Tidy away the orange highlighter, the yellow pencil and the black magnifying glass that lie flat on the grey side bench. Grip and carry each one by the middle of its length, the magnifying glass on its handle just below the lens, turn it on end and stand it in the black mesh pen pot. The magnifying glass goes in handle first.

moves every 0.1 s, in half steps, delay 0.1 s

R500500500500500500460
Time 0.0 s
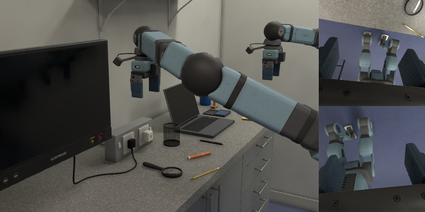C514 R610572636500600500550500586094e696543684 L487572565500600500551500586094e523540473

R485510503500504500460
R461524510500510503460
R435540516495528506467
R417554521491552511500e462502502
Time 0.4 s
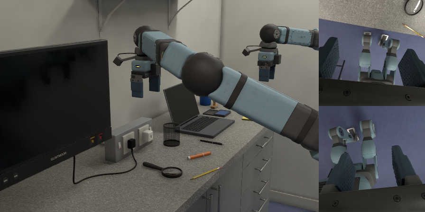C514 R604575637498600499556502583054e694543684 L487572565500600500551500586094e523540473

R408562523486568515500e460504502
R410566522483574514500e459512504
R412570520479574512500e456516504
R413574522476574512500e456518504
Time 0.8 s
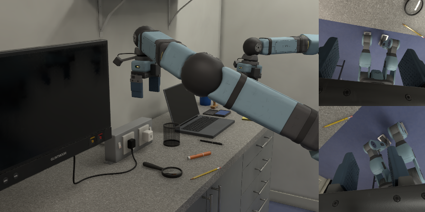C514 R584590642487599492589515544047e684545684 L487572565500600500551500586094e523540473

R413576522475576510500
R414578521472574510500
R416582520471572508500
R421584519467572506500e450530501
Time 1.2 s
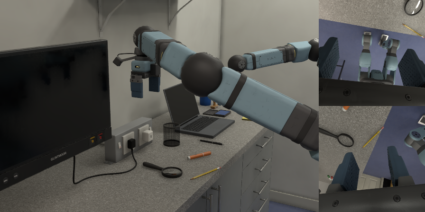C514 R565607647473595483596524485047e673550685 L487572565500600500551500586094e523540473

R425584518465570505500e451532500
R430584515463570504500e453536499
R439580514464564501500
R451568510467554501500
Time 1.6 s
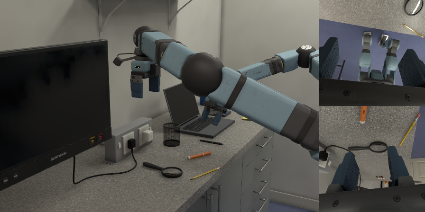C514 R549626650461589476573514433047e662557685 L487572565500600500551500586094e523540473

R464552508474540501500
R477536506481528501500
R488518504488516501500
R497506500496506501500
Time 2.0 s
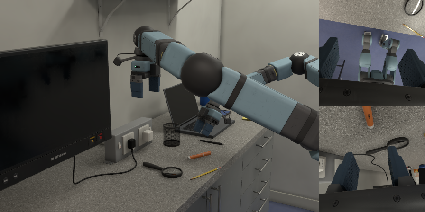C514 R542636652454584472552500415047e656565685 L487572565500600500551500586094e523540473

R500500500500502500500
hold
hold
R499514498
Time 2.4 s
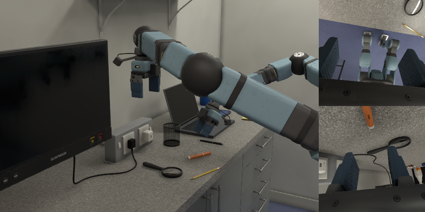C514 R542636652453584472551500414047e656565685 L487572565500600500551500586094e523540473

R497536500
R496562498
R493584497e476534497
R495582496e475532496
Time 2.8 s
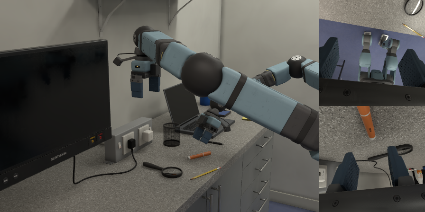C514 R541647652453584472551500414047e654569685 L487572565500600500551500586094e523540473

R496564498
R500544500
R502528499
R500516500
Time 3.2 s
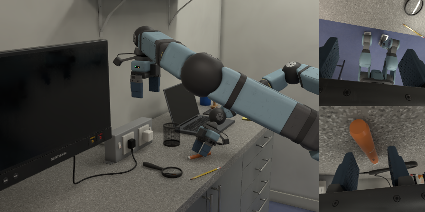C514 R540660651453584472551500414047e649575685 L487572565500600500551500586094e523540473

hold
hold
R500498500500502500460
R500498500500502500460
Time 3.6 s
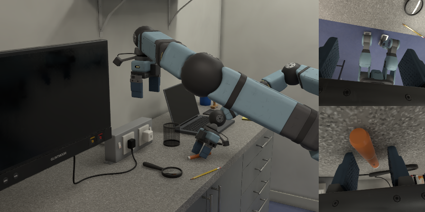C514 R540661651453584472551500414047e649577685 L487572565500600500551500586094e523540473

R500500500500500500460
R500500500500500500474
hold
hold
hold
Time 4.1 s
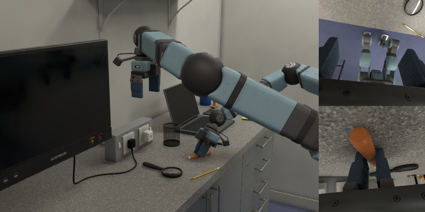C514 R540661651453584473550500414015e649576685 L487572565500600500551500586094e523540473

hold
R498482501
R497460502501498502500
R492436510510490503500
R487420519519480506500
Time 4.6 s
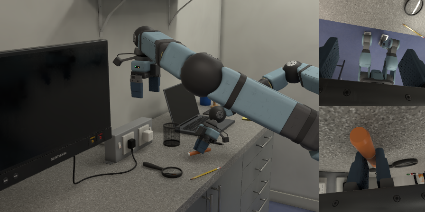C514 R540655652453584473552501414015e650574685 L487572565500600500551500586094e523540473

R477414533535466512500e504460495
R469416543548452516500e496458491
R464424550554444514500e492464489
R460436555555444513500
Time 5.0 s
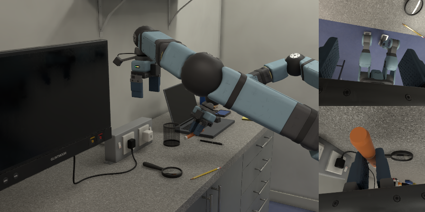C514 R534636660451586484573530438015e651566684 L487572565500600500551500586094e523540473

R458446561556444510500
R454452564556444507500
R454462564558444503500
R456470565559444500500
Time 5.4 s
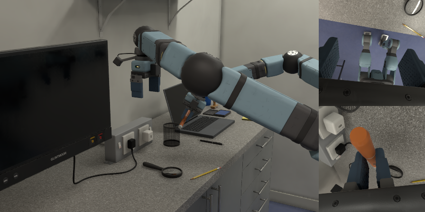C514 R525624674449586499586550492015e646563681 L487572565500600500551500586094e523540473

R456480565558444499500
R456488563558444496500e461500479
R458496559558446491500
R462502554558448489500
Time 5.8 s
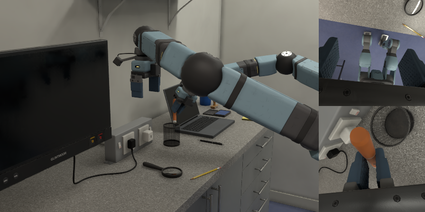C514 R515620688448584515578538550015e638563677 L487572565500600500551500586094e523540473

R469508543552452488500
R479510532542460487500
R486512522530472491500
R492508513521482495500
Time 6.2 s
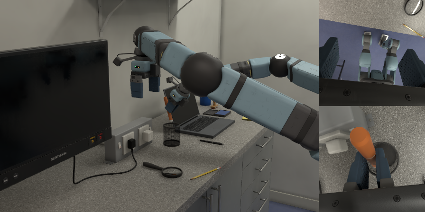C514 R509622697449581528557508582015e631565673 L487572565500600500551500586094e523540473

R497504507510492498500
hold
R500500500500500500500
hold
R500502500
R502518499
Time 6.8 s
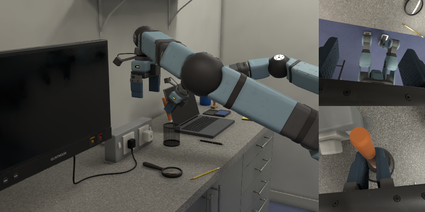C514 R508623698449580531552501585015e629566672 L487572565500600500551500586094e523540473

R505536497
R507558495
R507570495
R507562495e496520501
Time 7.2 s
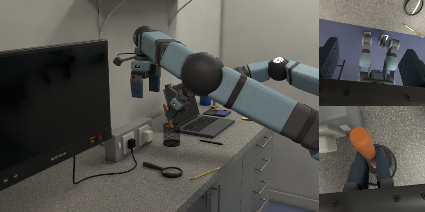C514 R509632697449580531553501585015e629569673 L487572565500600500551500586094e523540473

R507546495e497512500
R504528495
R502516499500500500510
R500508500
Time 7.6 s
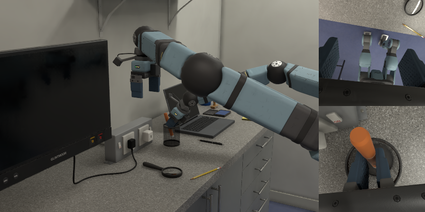C514 R510641696448580531553501585015e628573673 L487572565500600500551500586094e523540473

hold
hold
hold
hold
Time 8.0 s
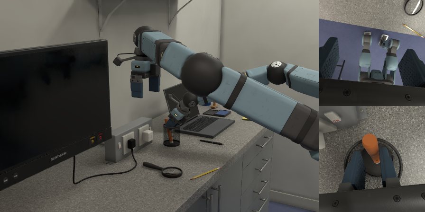C514 R510642697448580531553501585025e628573673 L487572565500600500551500586094e523540473

R508486494
R519470489
R528450480497502500500
R533442467491508501500
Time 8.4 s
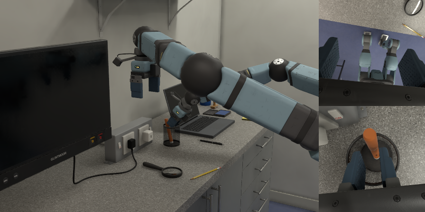C514 R513638695449580531553501585025e631570674 L487572565500600500551500586094e523540473

R537442442475524506500
R539450416459540507500e536456509
R538464400452546504500e527462503
R535476393452548504513e518472502
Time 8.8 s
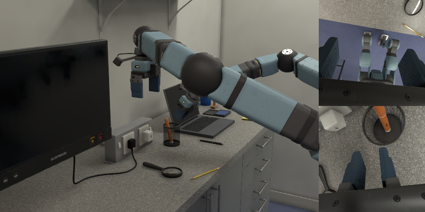C514 R521626680451584523569522569025e639560677 L487572565500600500551500586094e523540473

R531486388453548503500e512478499
R532494385456544499500e504480495
R529502384459544497500
R528508383461544496500
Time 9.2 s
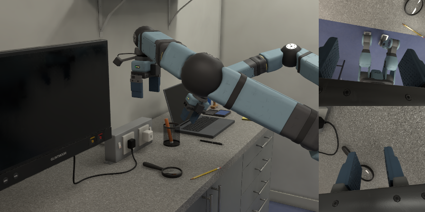C514 R528623655456589510587540530038e642555677 L487572565500600500551500586094e523540473

R526512384461546496500
R526514384461546493500
R526522384459548490500e473494482
R525528390458552488500
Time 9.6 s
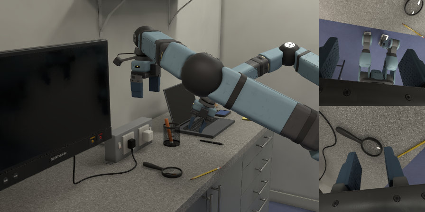C514 R535626629461592498591538486038e639553674 L487572565500600500551500586094e523540473

R523532401458554485500
R521538415459556483500
R514536439463550482500
R509530464470542485500e485518496
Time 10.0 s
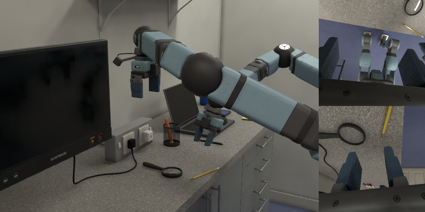C514 R539633609468593483578516440038e632555670 L487572565500600500551500586094e523540473

R507524483479530488500
R504516492487518492500
R500508497492510496500
hold
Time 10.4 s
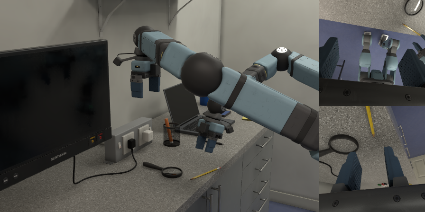C514 R541638605471593476565501424038e630558670 L487572565500600500551500586094e523540473

hold
hold
R491520494
R484544487
R484570487
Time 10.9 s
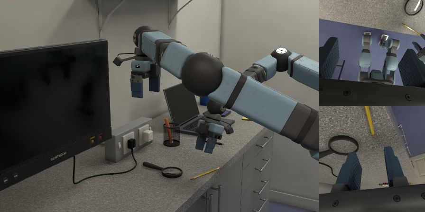C514 R540640604471593476564500424038e629559670 L487572565500600500551500586094e523540473

R489584491
R494576495e474534487
R499558498
R502538499
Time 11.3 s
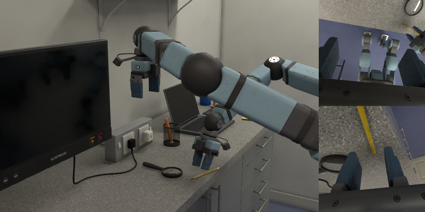C514 R537656602472593475564499424038e622568667 L487572565500600500551500586094e523540473

R500524500
R500512500
hold
hold
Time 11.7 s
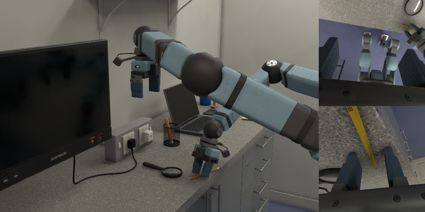C514 R537662602471593476564500423038e621571666 L487572565500600500551500586094e523540473

R509494509
R519490516
R524494520
R524502520
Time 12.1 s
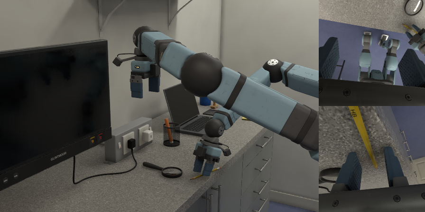C514 R539661604471593476564500424038e623570668 L487572565500600500551500586094e523540473

R516506516
R507508507
hold
R500502500
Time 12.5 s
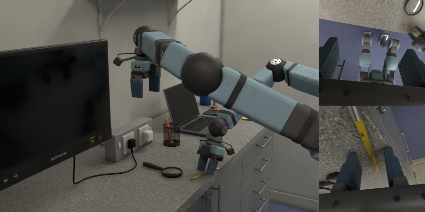C514 R543662607471593476564500424038e626570671 L487572565500600500551500586094e523540473

hold
hold
R500502500500500500462
hold
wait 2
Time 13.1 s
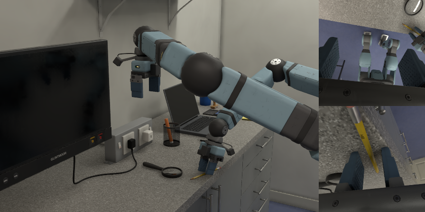C514 R543662607471593476564500424020e626570671 L487572565500600500551500586094e523540473

hold
hold
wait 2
R500484500
R499462506
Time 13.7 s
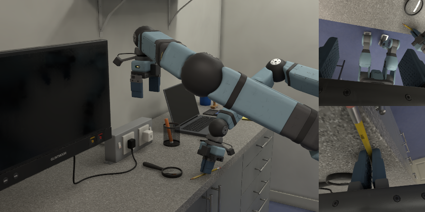C514 R543662607471593476564500424006e626570671 L487572565500600500551500586094e523540473

R494440519505494504500
R488426535511486509500e525458507
R477418555523472518500e530452508
R471416574534460525500e537456511
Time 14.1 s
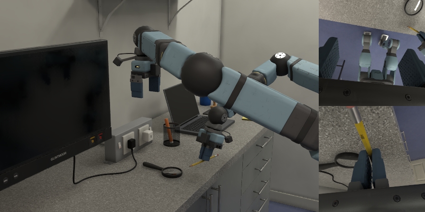C514 R541648613468593479570508429006e630564672 L487572565500600500551500586094e523540473

R469422585540456526500e537462511
R466430595540454523500e534470510
R462438600544456521500
R463446604545458519500
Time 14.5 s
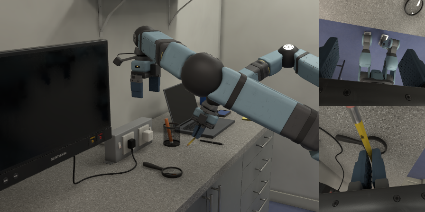C514 R534631633456589494585540464006e639555675 L487572565500600500551500586094e523540473

R463452607546458517500
R460458611546460514500
R460464611550462512500e506494501
R460470611551462510500e502494499
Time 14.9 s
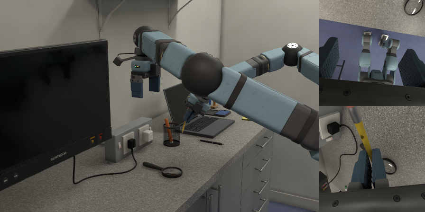C514 R525620657445583509583555509006e643554677 L487572565500600500551500586094e523540473

R459474612556462510500
R460482611558462506500
R463490607561464504500e488520501
R464496599562466501500e488532504
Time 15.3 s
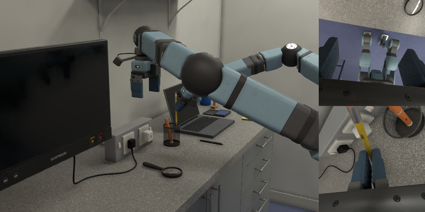C514 R516615682435572525571545554006e643554677 L487572565500600500551500586094e523540473

R472502578555472498500
R478506559546478499500e487522499
R485506538534484500500e493528505
R492506523523490498500e496524505
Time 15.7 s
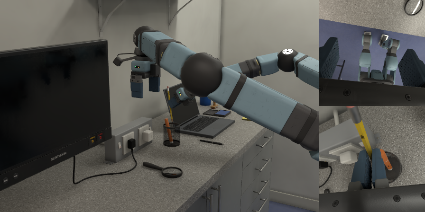C514 R511615698429560537557518580006e640560677 L487572565500600500551500586094e523540473

R497504510512496499500e496508501
R498502501
hold
hold
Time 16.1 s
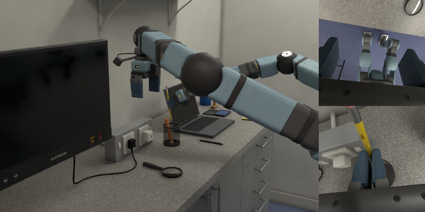C514 R510616700428558540555511583006e639563678 L487572565500600500551500586094e523540473

R499522496
R498546490
R497568485
R495580482
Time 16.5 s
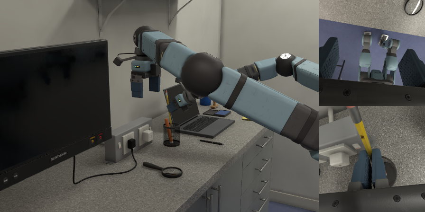C514 R509623699429558540555512583006e638565678 L487572565500600500551500586094e523540473

R496574483
R496554488
R499532491
R498518494500498500510
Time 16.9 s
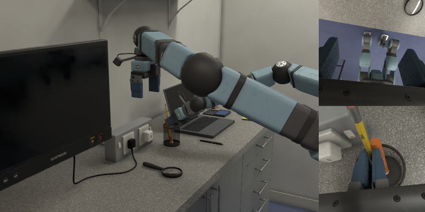C514 R509637696429558539555512583006e635574677 L487572565500600500551500586094e523540473

hold
R500502500
R500500500
hold
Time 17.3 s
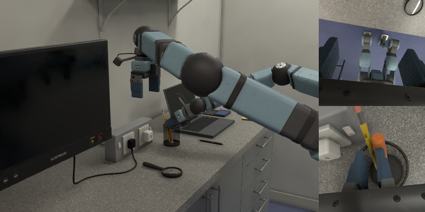C514 R508639695428558539554512583016e635575677 L487572565500600500551500586094e523540473

hold
R514490492
R527476483500502500500
R536460472491508504500
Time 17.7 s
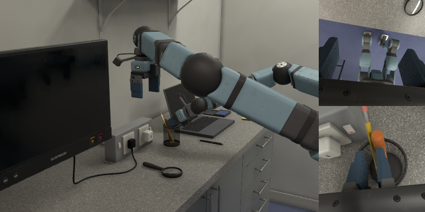C514 R510637694428558539555512583016e636575678 L487572565500600500551500586094e523540473

R537454459479516508500
R524460447462532515500e521488509
R508472438446546521500e504502502
R495480430440554525500
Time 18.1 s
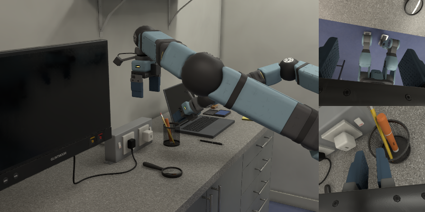C514 R517628684430560539567534566016e643571681 L487572565500600500551500586094e523540473

R490486424440556525531
R484490418440556525500
R480494412440558525500
R476498407442558526500e453526474
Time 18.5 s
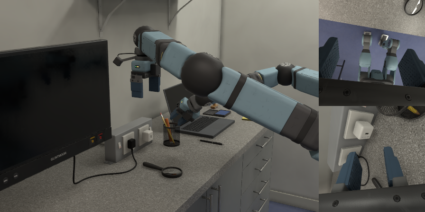C514 R514625666435566539574567510046e639576680 L487572565500600500551500586094e523540473

R473502406444558525500e445524467
R472506407444560525500
R471508410447562525500
R470512411447564525500
